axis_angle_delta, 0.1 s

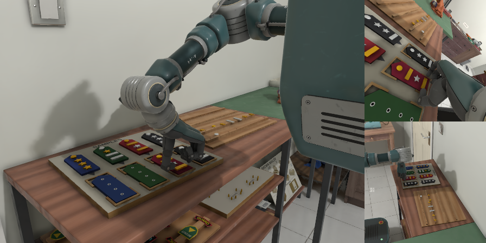R 400 -1 872, 0 0 -100, -1 -100 0, 23, tips 16 20 106, 16 73 108, 7 43 74, -10 40 64, -21 39 58. Base. Camera -37 399 1175, 70 -65 -30, -68 -73 -1

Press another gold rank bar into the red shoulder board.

position: 0.0 1.3 0.6; rotation: 0.99 -0.05 0.13 3.9; gripper: 2.4; thumb: 0.0 0.0 0.0; index: 0.0 0.0 0.0; middle: 0.0 0.0 0.0; ring: 0.0 0.0 0.2; little: 0.0 0.0 0.1
base: 0.0 0.0 0.0
